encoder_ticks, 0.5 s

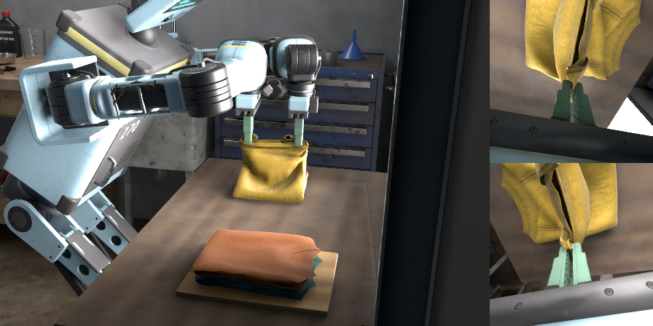R joints 131 13 -86 107 100 -90 89, 410 21 138, 0 5 -100, 8 -100 -5, 6. L joints 126 13 -83 82 92 -102 -105, 538 33 138, -1 5 -100, -9 99 5, 5. Torso joints 338. Base. Camera 770 -1418 575, -23 92 -32, 97 25 1
3539,2197,1064,3260,3189,1027,3064,6,3480,2191,1109,2978,3094,890,849,5,338,0,0,2048

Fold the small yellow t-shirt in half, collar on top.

3539,2200,1065,3263,3189,1027,3064,7,3480,2189,1109,2977,3094,889,850,7,338,-3,35,2048
